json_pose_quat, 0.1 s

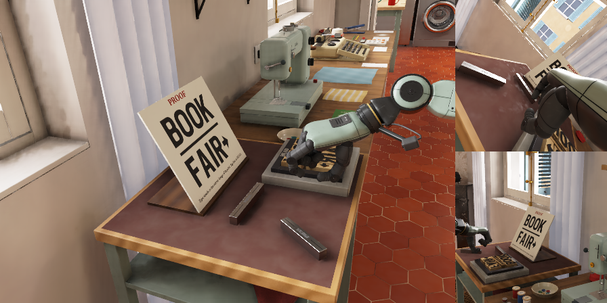R 620 -67 60, 34 -5 -94, 92 23 32, 15, tips 23 33 128, 23 81 131, 8 53 89, -13 48 79. Base. Camera 633 657 484, 20 -88 -44, -98 -19 -6
{"arm": {"position": [0.620, -0.067, 0.060], "rotation": [0.152, 0.616, 0.768, 0.088], "gripper": 0.015, "thumb": [0.023, 0.033, 0.128], "index": [0.023, 0.081, 0.131], "middle": [0.008, 0.053, 0.089], "ring": [-0.013, 0.048, 0.079]}, "base": [0.000, 0.000, 0.000]}

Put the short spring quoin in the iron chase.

{"arm": {"position": [0.623, -0.018, 0.054], "rotation": [0.140, 0.543, 0.824, 0.086], "gripper": 0.014}}
